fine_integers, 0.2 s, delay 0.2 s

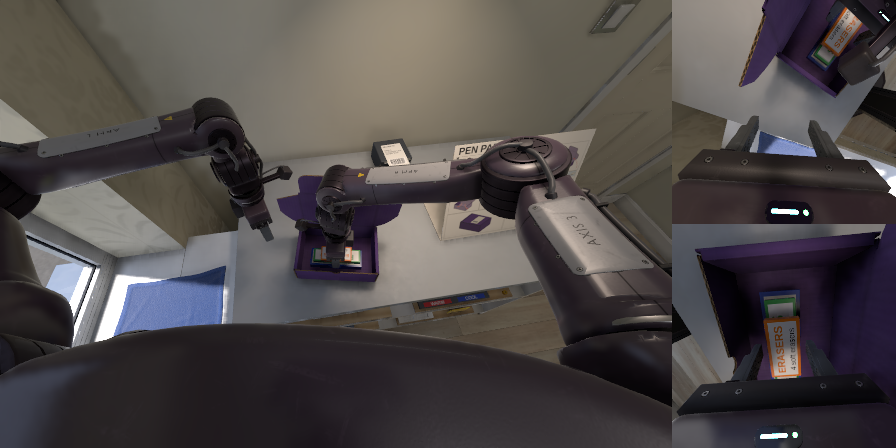R 418 28 834, 0 0 -100, 100 4 0, 61. L 431 215 953, 0 0 -100, -87 -50 0, 71. Base. Camera 124 7 1486, 52 4 -86, 8 -100 0
41769,2759,83400,21783,22601,6,6120,43060,21523,95326,-27164,15741,6,7122,0,0,0

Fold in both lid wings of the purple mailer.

41754,2613,83350,21786,22599,5,6120,43087,21532,95305,-27175,15744,7,7122,8,6,-1
